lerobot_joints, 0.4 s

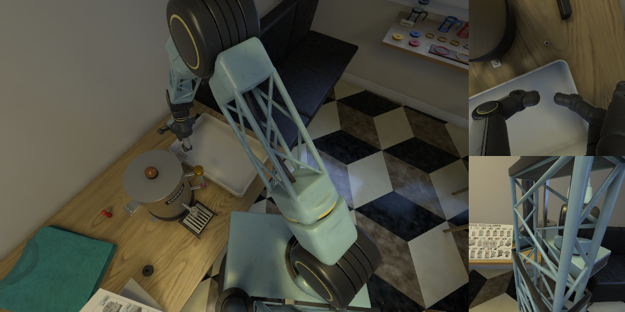R joints -44 47 -1 101 20 30 -10, 539 506 101, -6 16 -99, 81 58 5, 23, tips 0 -24 158, 30 125 157, 0 22 160, -30 124 157. Torso joints 570. Base. Camera 7 210 925, 50 4 -86, 8 -100 0
{"j1.pos": -43.7, "j2.pos": 46.8, "j3.pos": -1.0, "j4.pos": 100.9, "j5.pos": 20.1, "j6.pos": 29.9, "j7.pos": -10.0, "grip.pos": 15, "thumb_x.pos": 0.0, "thumb_y.pos": -24.2, "thumb_z.pos": 158.3, "index_x.pos": 30.3, "index_y.pos": 124.8, "index_z.pos": 157.0, "middle_x.pos": 0.0, "middle_y.pos": 22.3, "middle_z.pos": 160.3, "ring_x.pos": -30.3, "ring_y.pos": 124.2, "ring_z.pos": 157.2, "t1.pos": 570.0, "forward.pos": 0.0, "left.pos": 0.0, "turn_left.pos": 0.0}

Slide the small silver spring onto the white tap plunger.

{"j1.pos": -53.6, "j2.pos": 52.8, "j3.pos": -2.1, "j4.pos": 94.8, "j5.pos": 13.1, "j6.pos": 30.4, "j7.pos": -15.2, "grip.pos": 16, "thumb_x.pos": 0.0, "thumb_y.pos": -24.9, "thumb_z.pos": 158.7, "index_x.pos": 30.3, "index_y.pos": 124.8, "index_z.pos": 157.1, "middle_x.pos": 0.0, "middle_y.pos": 22.2, "middle_z.pos": 160.6, "ring_x.pos": -30.3, "ring_y.pos": 124.4, "ring_z.pos": 157.0, "t1.pos": 570.5, "forward.pos": 0.0, "left.pos": 0.0, "turn_left.pos": 0.0}
